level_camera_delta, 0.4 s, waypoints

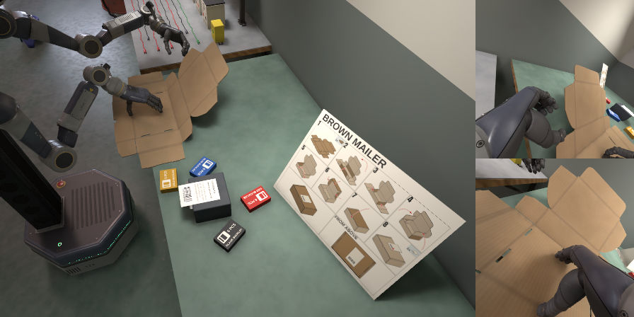R -377 823 939, 3 100 1, 94 -3 33, 96, tips 15 -10 122, 21 106 124, 4 106 125, -13 106 122, -28 104 102. L -267 720 1203, 12 42 -90, -99 0 -14, 42, tips 15 -18 125, 21 -75 125, 4 -75 125, -12 -76 122, -28 -77 110. Base. Camera 838, 0 77 64, 100 0 0

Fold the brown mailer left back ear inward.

R499509498499499503490t499502501i500500500m500495502r500500500l500500500 L490513502511499506505t500501500i500497500m500497500r500499500l501498500 B500500500
